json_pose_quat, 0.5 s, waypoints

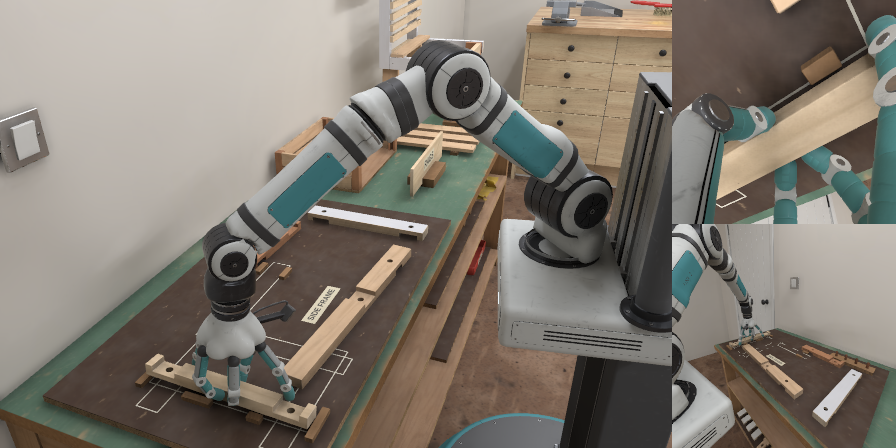R 585 359 47, 7 7 -99, 17 98 8, 30, tips 0 -24 146, 89 -29 145, 12 19 145, -12 19 145, -89 -29 145. Base. Camera 227 1034 743, 22 -85 -47, -97 -23 -3
{"arm": {"position": [0.585, 0.359, 0.047], "rotation": [0.034, 0.088, 0.995, 0.039], "gripper": 0.030, "thumb": [0.000, -0.024, 0.146], "index": [0.089, -0.029, 0.145], "middle": [0.012, 0.019, 0.145], "ring": [-0.012, 0.019, 0.145], "little": [-0.089, -0.029, 0.145]}, "base": [0.000, 0.000, 0.000]}

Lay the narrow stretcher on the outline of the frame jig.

{"arm": {"position": [0.581, 0.358, 0.039], "rotation": [0.023, 0.087, 0.996, 0.007], "gripper": 0.015, "thumb": [0.000, 0.005, 0.127], "middle": [0.013, -0.005, 0.135], "ring": [-0.013, -0.004, 0.135]}}
